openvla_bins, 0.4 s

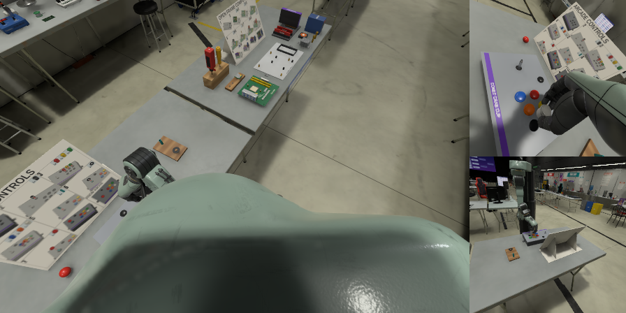R -352 155 703, 14 44 89, -99 15 8, 26, tips 20 32 149, 31 77 150, 8 77 150, -13 52 67. Base. Camera 1616, 0 -46 -89

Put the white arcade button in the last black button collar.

143 128 142 128 128 128 25 128 128 128 128 128 128 128 128 128 128 128 128 128 128 128
